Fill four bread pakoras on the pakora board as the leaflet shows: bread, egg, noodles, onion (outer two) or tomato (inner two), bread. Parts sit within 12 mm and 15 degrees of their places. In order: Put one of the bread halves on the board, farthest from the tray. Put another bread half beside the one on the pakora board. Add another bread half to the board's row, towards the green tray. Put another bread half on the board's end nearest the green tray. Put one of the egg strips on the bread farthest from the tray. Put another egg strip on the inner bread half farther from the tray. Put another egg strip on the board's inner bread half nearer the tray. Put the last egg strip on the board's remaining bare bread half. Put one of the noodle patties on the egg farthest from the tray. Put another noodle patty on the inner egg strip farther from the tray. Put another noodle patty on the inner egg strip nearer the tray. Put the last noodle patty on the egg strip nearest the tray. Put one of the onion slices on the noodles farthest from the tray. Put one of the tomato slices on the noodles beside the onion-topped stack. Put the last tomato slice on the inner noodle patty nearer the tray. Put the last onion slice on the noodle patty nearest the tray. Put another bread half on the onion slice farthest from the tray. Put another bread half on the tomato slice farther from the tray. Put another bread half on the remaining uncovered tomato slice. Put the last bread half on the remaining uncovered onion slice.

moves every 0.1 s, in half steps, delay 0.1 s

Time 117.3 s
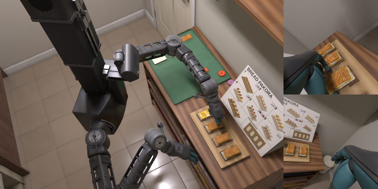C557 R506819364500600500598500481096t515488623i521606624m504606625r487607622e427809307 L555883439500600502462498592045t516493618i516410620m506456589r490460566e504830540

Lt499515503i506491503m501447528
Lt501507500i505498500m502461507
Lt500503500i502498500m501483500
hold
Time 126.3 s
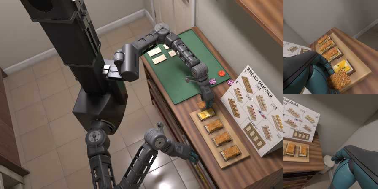C557 R506819364500600500598500481096t515488623i521606624m504606625r487607622e427809307 L546884465500600501460499592039t516482624i524427626m507427625r490458557e488828564

L507522444
L504522466t500493499
L503522484t500492499
L500516496i500504499m500504499
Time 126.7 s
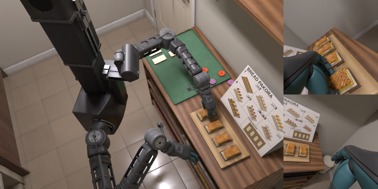C557 R506819364500600500598500481096t515488623i521606624m504606625r487607622e427809307 L548889455500600501460499592040t516482624i523427626m507427625r490458558e495831555

Lr500500499
hold
hold
Lt500496500i500502500m500502500
Lt501500500i499500500m499500500r500500501
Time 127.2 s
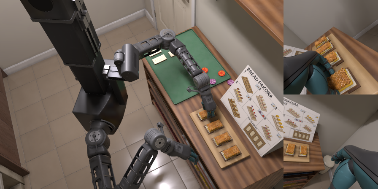C557 R506819364500600500598500481096t515488623i521606624m504606625r487607622e427809307 L547890455500600501460499592039t516482624i524428625m507427625r490458557e495831555

Lt500502500i500498500m500498500
L500498500t500504500i500496500m500496500
Lt500507500i500491500m500491500r500501502
Lt499505500m500493500r500501504
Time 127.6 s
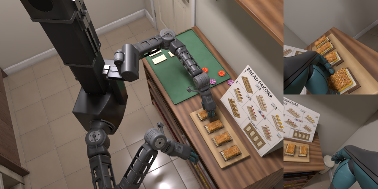C557 R506819364500600500598500481096t515488623i521606624m504606625r487607622e427809307 L547890455500600501460499592049t516487625i524423626m506422625r490458558e495831555

Lt499502500r500501505
Li500499500r500501505
Lt500499500r500501504
hold
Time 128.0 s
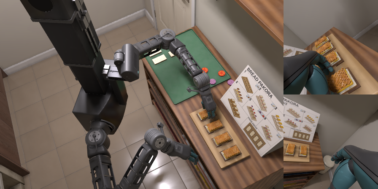C557 R506819364500600500598500481096t515488623i521606624m504606625r487607622e427809307 L547890455500600501460499592056t515489625i523418625m506418625r490459564e495831555

L500494500
L500482500
L501474504
L504472509
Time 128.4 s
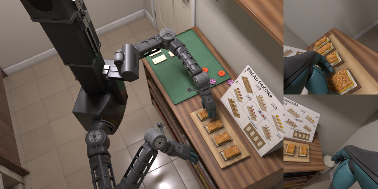C557 R506819364500600500598500481096t515488623i521606624m504606625r487607622e427809307 L547888455500600501460499592055t515488625i523418626m506418625r490460566e495831555

L504476518
L505482526
L505488526
hold
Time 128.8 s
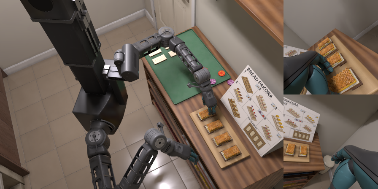C557 R506819364500600501598500481096t515488623i521606624m504606625r487607622e427809307 L548883459500600501460499592055t515488625i523418626m506418625r490460566e493829557

hold
hold
hold
Lt500503500i499496500m500505498
Lt500510501i497489501m499518489
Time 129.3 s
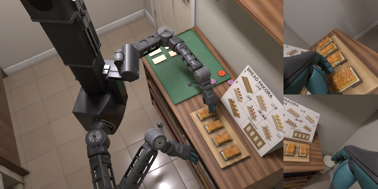C557 R506819364500600500598500481096t515488623i521606624m504606625r487607622e427809307 L549883460500600501460499592055t515488625i523418626m506418625r490460566e493829558

Lt500518500i495483500m499532472
Lt500519499i494484499m500531459
Lt500514497i495488497m502516465
Lt500506498m501506479
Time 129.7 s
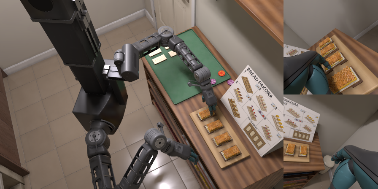C557 R506819364500600500598500481096t515488623i521606624m504606625r487607622e427809307 L549883460500600501460499592065t515506625i518400626m505451596r490460566e493829558

Lm500501491
hold
Lt500501500
hold
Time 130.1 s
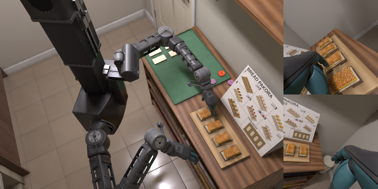C557 R506819364500600500598500481096t515488623i521606624m504606625r487607622e427809307 L549883460500600501460499592071t515511623i516394623m506456575r490460566e493829558

hold
hold
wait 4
L502490506t500497501i499506502
L505480513500496500500t500488501i499519497
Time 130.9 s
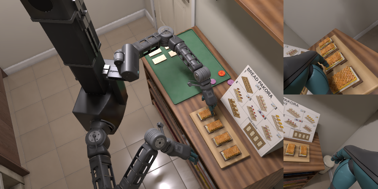C557 R506819364500600500598500481096t515488623i521606624m504606625r487607622e427809307 L549883460500600501460499592072t515512623i516394623m506456574r490460566e493829558

L509476529500486500500
L511478541500476500500t500489500i500513491
L514482555498466501500t500491496i500505493
L517486562501462502500t500489489i500503494
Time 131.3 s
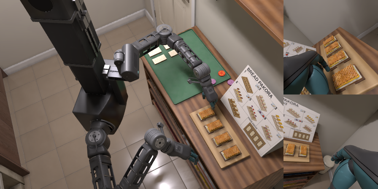C557 R506819364500600501598500481096t515488623i521606624m504606625r487607622e427809307 L551878466500600501450499586047t515498624i515416618m506456574r490460566e489826563

L517490566501460502500t500495493
L518494566500460500500t499498493e469482531
L518500566500460500500t500499499i501502499
L518502566500460500500t500494500i501505499m500500498r500500498
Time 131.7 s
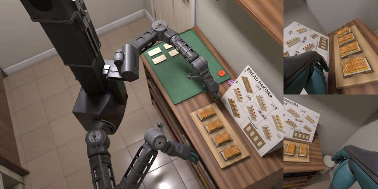C557 R506819364500600501598500481096t515488623i521606624m504606625r487607622e427809307 L554876478499600500430499571038t515490616i515418614m506456574r490460566e484824568

L517506566501458502500t500499498i500499500m500501500r500500501
L517508566501458502500m500500501
L518512566500460500500m500500501
L518516566500460500500i500499500
